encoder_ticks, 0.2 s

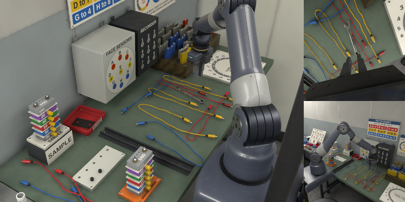R joints 48 48 73 0 58 148, 413 -388 130, 0 0 -100, -27 -96 0, 20. Torso joints 516. Base. Camera -93 826 943, 42 -69 -59, -85 -52 1
2590,2599,2879,2047,2712,3730,20,516,0,0,2048

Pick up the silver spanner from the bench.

2590,2651,2890,2047,2647,3731,20,516,0,0,2048
